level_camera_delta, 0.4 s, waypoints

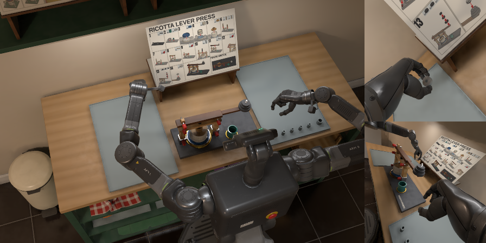R 442 1528 975, -36 93 -12, -82 -25 51, 15, tips 15 26 124, 15 69 125, 7 43 74, -10 41 66, -22 39 60. L -173 1622 1116, -1 100 0, 13 0 -99, 23, tips 15 -27 124, 24 -65 125, 6 -64 125, -10 -41 58, -21 -41 54. Base. Camera 1708, 1 86 51, 100 -1 0

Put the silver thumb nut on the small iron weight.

R500500500500500500501t500500500i500500500m500500500r500500499l500500500 L568438453499516500485t501484496i499508498m500509497r499499498l500499498 B500500500
